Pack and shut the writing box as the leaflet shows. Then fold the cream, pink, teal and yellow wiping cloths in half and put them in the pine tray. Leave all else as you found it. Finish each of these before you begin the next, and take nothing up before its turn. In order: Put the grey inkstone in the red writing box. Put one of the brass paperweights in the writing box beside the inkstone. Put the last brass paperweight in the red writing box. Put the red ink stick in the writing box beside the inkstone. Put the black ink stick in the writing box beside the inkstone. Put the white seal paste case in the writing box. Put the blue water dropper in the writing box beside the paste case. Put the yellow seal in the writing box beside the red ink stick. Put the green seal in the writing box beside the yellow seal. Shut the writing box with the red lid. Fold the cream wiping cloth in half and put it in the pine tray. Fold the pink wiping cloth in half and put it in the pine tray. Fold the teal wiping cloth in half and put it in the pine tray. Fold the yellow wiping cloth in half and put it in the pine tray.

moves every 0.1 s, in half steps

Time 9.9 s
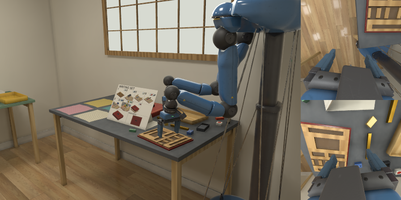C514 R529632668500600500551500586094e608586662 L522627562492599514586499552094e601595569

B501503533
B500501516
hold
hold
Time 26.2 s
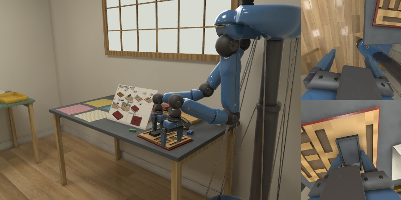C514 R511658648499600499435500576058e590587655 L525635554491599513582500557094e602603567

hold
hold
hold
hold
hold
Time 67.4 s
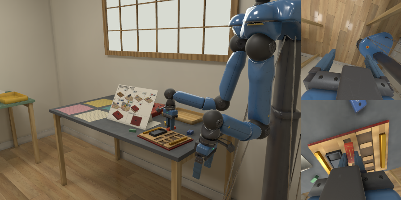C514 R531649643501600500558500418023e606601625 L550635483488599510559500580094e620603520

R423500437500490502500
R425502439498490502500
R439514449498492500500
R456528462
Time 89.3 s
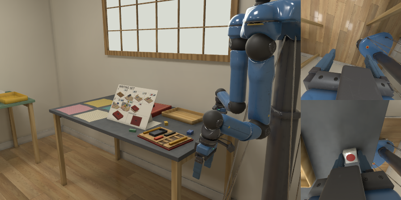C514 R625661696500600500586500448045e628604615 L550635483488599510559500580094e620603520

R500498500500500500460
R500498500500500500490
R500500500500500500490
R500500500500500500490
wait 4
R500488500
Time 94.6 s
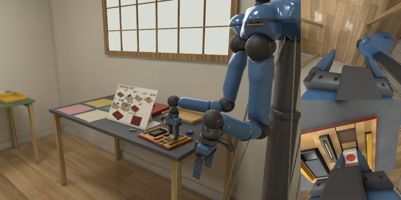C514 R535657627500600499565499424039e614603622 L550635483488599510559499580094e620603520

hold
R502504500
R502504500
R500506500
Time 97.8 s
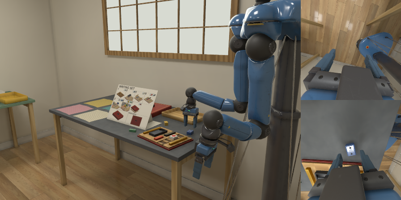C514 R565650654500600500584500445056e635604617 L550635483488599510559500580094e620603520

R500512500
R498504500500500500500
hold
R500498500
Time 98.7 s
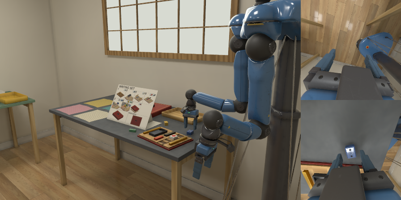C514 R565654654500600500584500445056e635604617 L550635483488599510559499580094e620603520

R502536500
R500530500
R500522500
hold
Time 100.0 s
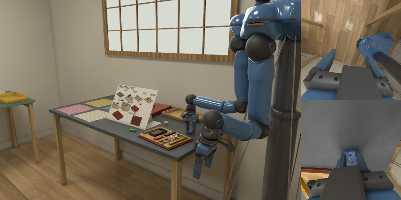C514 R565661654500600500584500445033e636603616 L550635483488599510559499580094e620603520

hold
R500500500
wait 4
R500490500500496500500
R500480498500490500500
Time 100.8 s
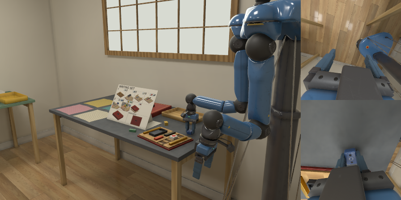C514 R565660654500600500585500447033e636603616 L550635483488599510559500580094e620603520

R498466498500484500500
R496456496500478498500
R492464492500472498500
R488476488500468500500
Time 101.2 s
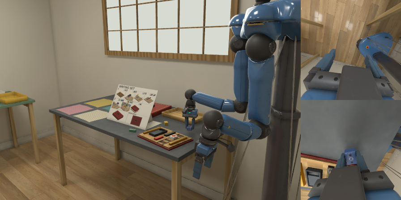C514 R564652653500600500593500464033e635604617 L550635483488599510559500580094e620603520

R486488486500468500500
R484494484500466500500
R482496484498466500500
R480496482498468500500
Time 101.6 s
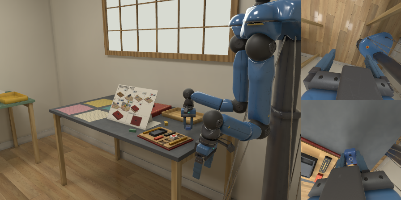C514 R560651650500600500599500489033e633604619 L550635483488599510559500580094e620603520

R480498482500468500500
R480498482500466500500
R480498482500466500500
R480498482500468500500
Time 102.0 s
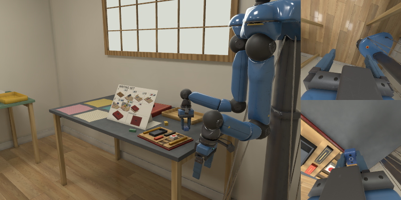C514 R556651646501600500599499512033e631604620 L550635483488599510559500580094e620603520

R480498482500468500500
R482498482498466500500
R482498482498466500500
R480496482500468500500
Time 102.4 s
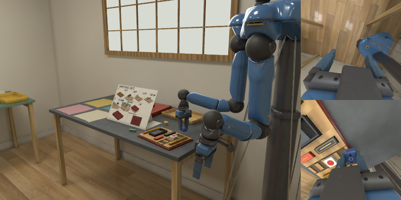C514 R551650642501600500592499539033e628604621 L550635483488599510559500580094e620603520

R482498482500468500500
R484504484500468500500
R482514484500470502500
R482522484500474502500
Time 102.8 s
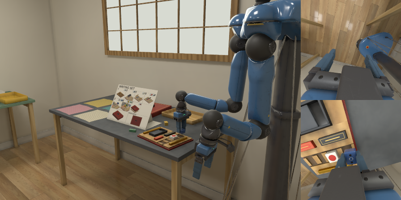C514 R547652638500600500580500560033e625604622 L550635483488599510559500580094e620603520

R488522488500482500500
R494516494500490500500
R498508498
hold
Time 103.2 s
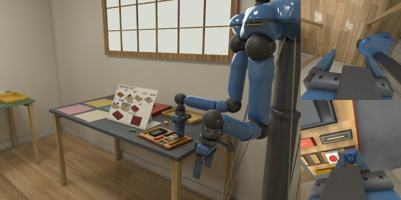C514 R546655637500600500576500565033e624604622 L550635483488599510559500580094e620603520

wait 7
R498500500
hold
R498502498
R498506498
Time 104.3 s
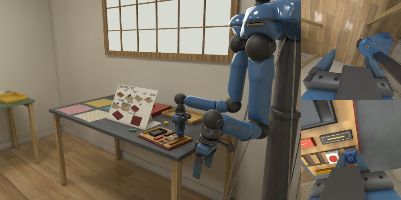C514 R546656637500600500576500565033e624604622 L550635483488599510559499580094e620603520

R500506500
R500506500
R500506500
R500506500
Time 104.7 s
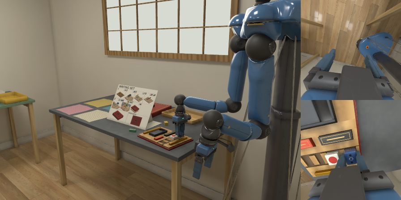C514 R545657636500600500576500565033e624604622 L550635483488599510559499580094e620603520

R500506500
R502506500
hold
hold
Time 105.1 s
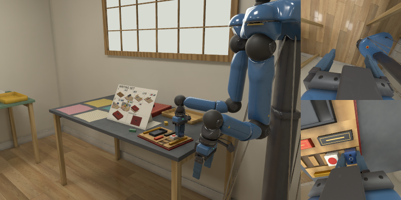C514 R545658636500600500576500565033e624604622 L550635483488599510559499580094e620603520

R500502500500498500510
R500502500500498500506
hold
hold
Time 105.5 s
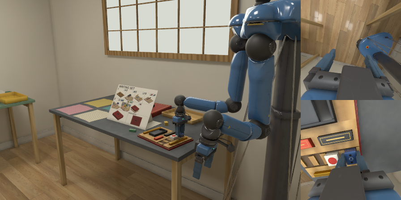C514 R545658636500600500575500566034e624604622 L550635483488599510559500580094e620603520

hold
hold
hold
hold
R500490500
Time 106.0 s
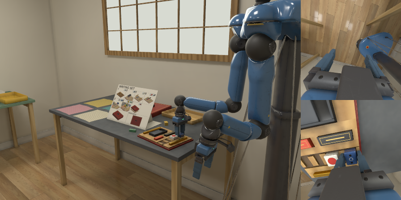C514 R546659636500600500575500566039e624604622 L550635483488599510559499580094e620603520

R500478502500502500509
R500460508
R498450520500502500500
R494462546500512500500
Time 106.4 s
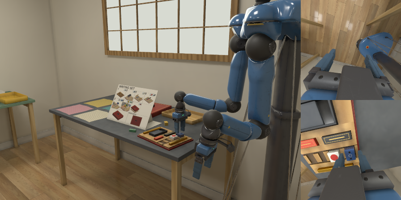C514 R545651639500600500576500565048e623604622 L550635483488599510559499580094e620603520

R493480572500522500500
R493492586500524498500
R493498590500522498500
R493500588500522500500
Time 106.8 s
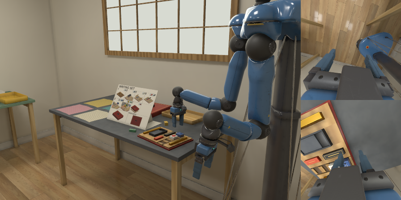C514 R544648656501600499586500551048e616603626 L550635483488599510559499580094e620603520

R493500588502522500500
R491500588502522500500
R489500586502522500500
R483498584500520500500
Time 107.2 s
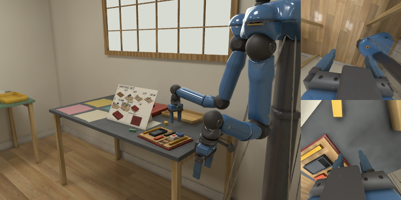C514 R542648676500600500593500536048e608601633 L550635483488599510559499580094e620603520

R473498582500520500500
R461500578502518500500
R453500573502514500500
R457506560502512502500
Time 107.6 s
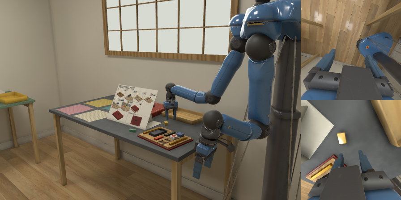C514 R535648691501600500597499524048e597595645 L550635483488599510559500580094e620603520

R465514548502510502500
R480518526500506500500
R494518508
R500512500
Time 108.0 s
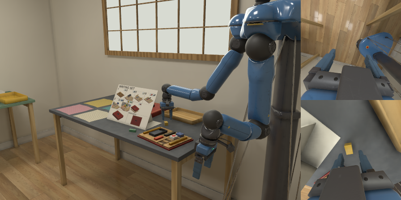C514 R529652700501600499598499518048e591591650 L550635483488599510559500580094e620603520

hold
hold
R498508498
R496516498
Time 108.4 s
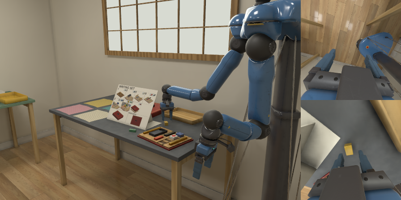C514 R529653700500600500598500518048e591591650 L550635483488599510559499580094e620603520

R494526500502498502500
R494532500
R498530500
R500520500
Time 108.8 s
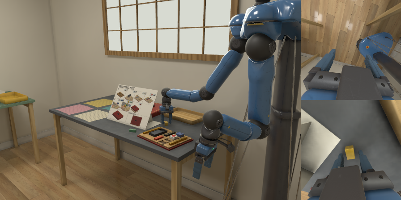C514 R528660700500600500598500519048e590591650 L550635483488599510559499580094e620603520

R500510500
hold
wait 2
R500498500500500500460
R500498500500500500460
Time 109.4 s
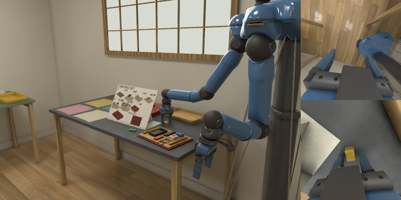C514 R528661700500600501598500519048e590591650 L550635483488599510559499580094e620603520

R500500500500500500460
R500500500500500500460
R500500500500500500470
hold
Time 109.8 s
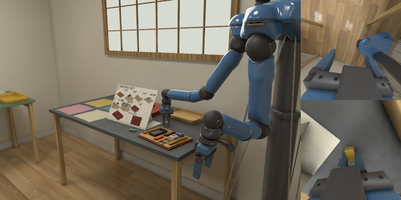C514 R528661700500600501598500519024e590590651 L550635483488599510559500580094e620603520

hold
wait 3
R502490500
R504478498
R508462490
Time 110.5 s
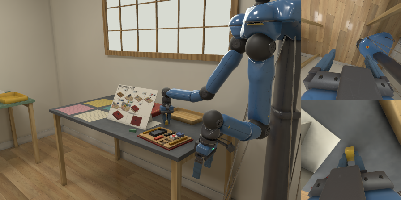C514 R528659700499600501598500519024e591591650 L550635483488599510559499580094e620603520

R514450478500498500500
R524456456500494498500
R531470434498488498500
R531478422498486498500
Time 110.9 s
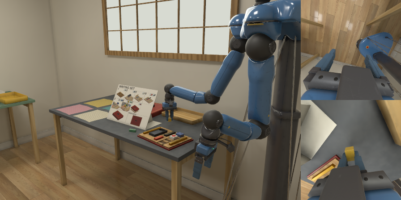C514 R534649688500600500597500525024e597596643 L550635483488599510559500581094e620603520

R527484418498486500500
R511490416500486500500
R495494414500484498500
R485498416498486498500
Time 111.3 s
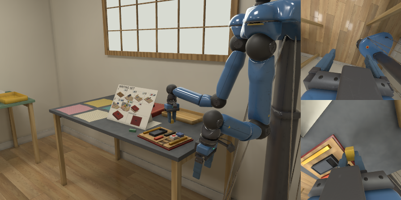C514 R535647669500600501593499536024e605600634 L550635483488599510559500581094e620603520

R477500416498486500500
R475500416498486500500
R475500416500486500500
R477500416500486502500
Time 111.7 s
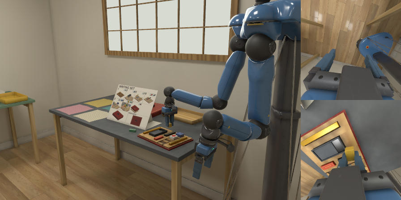C514 R530647651501600501589499545024e605601628 L550635483488599510559500580094e620603520

R477498416498486502500
R475498416498486500500
R475500416500486500500
R475500418500486500500
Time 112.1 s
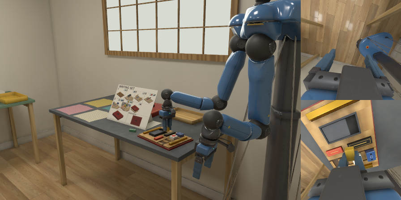C514 R524648632500600501584499555024e603601624 L550635483488599510559500580094e620603520

R475498418498486500500
R475500416498484500500
R477504420500486500500
R483520438500490500500
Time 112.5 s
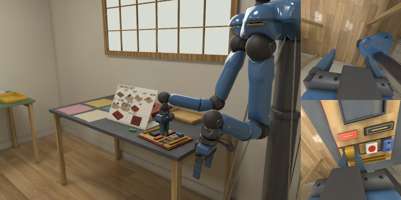C514 R519648615501600501577499563024e598599620 L550635483488599510559500581094e620603520

R490536460498494500500
R494534480498496502500
R498522496
R502512502
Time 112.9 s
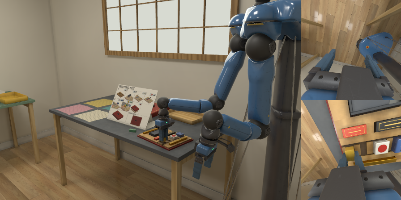C514 R518655611500600500576500565024e597599618 L550635483488599510559499580094e620603520

hold
hold
hold
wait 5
R500498498
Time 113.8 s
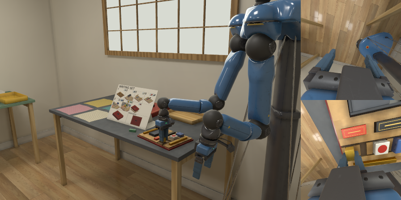C514 R518655611500600500576500565024e598599618 L550635483488599510559499580094e620603520

R502500496
R502502496
R502504498
R500504498
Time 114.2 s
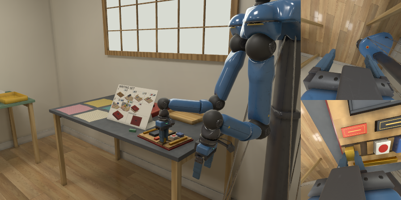C514 R518656610500600500576500565024e598599618 L550635483488599510559499580094e620603520

R500504498
R500504500
R500504500
R500506500
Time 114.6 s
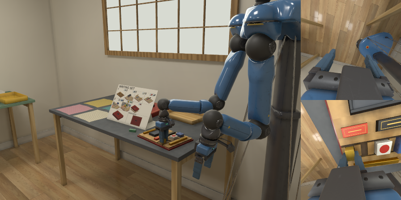C514 R518657610500600500576500565024e598599618 L550635483488599510559499580094e620603520

R500506500
R502504500
R502504500
hold
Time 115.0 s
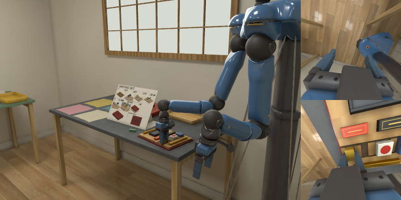C514 R518658610500600500576500565024e598599618 L550635483488599510559500580094e620603520

hold
R500502500500500498510
R500502500500500498509
hold
hold
